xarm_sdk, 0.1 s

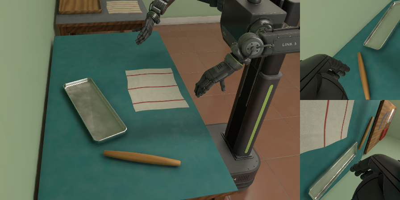R 550 -178 213, 87 -2 -50, -11 97 -23, 81, tips 13 -10 103, 18 89 104, 3 90 105, -11 90 102, -24 88 86. L 388 415 299, 0 0 -100, -100 0 0, 81, tips 13 10 103, 18 -89 104, 3 -90 105, -11 -90 102, -24 -88 86. Base. Camera 777 1151 895, -18 -75 -63, -98 20 4
right.set_servo_cartesian([550.4, -177.7, 213.1, -154.8, 56.6, -152.1])
right.set_gripper_position(850)
right.move_thumb(12.7, -10.4, 103.3)
right.move_index(17.7, 89.0, 104.3)
right.move_middle(3.3, 89.7, 105.3)
right.move_ring(-10.5, 90.0, 102.2)
right.move_little(-23.7, 87.9, 85.7)
left.set_servo_cartesian([387.6, 415.2, 298.5, 179.9, -0.1, -90.0])
left.set_gripper_position(850)
left.move_thumb(12.6, 10.4, 103.3)
left.move_index(17.7, -89.1, 104.2)
left.move_middle(3.3, -89.5, 105.2)
left.move_ring(-10.6, -90.1, 102.1)
left.move_little(-23.7, -87.9, 85.7)
base.move(0.0, 0.0, 0.0)

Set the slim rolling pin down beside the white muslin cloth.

right.set_servo_cartesian([461.0, -206.1, 156.5, -174.3, 27.4, -175.6])
right.move_thumb(12.5, -10.3, 103.3)
right.move_index(17.8, 89.0, 104.3)
right.move_ring(-10.6, 89.9, 102.2)
right.move_little(-23.7, 87.8, 85.8)
left.set_servo_cartesian([387.5, 415.5, 298.6, 179.9, -0.2, -90.0])
base.move(-0.1, -0.2, 0.0)
